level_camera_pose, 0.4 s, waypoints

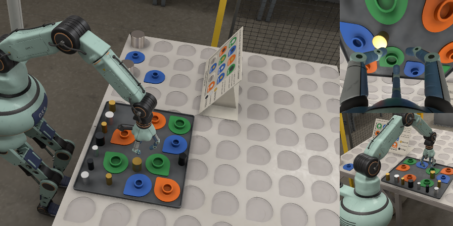R -23 1191 886, 0 100 1, 51 -1 86, 49, tips 0 -32 146, 28 16 147, -28 17 146. Base. Camera 1292, 5 74 67, 100 -7 0
R494798472500600501551499586049t500500500i500500500m500500500 B500500500

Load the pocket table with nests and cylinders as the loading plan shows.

R492803443500600500543500590049i501500500
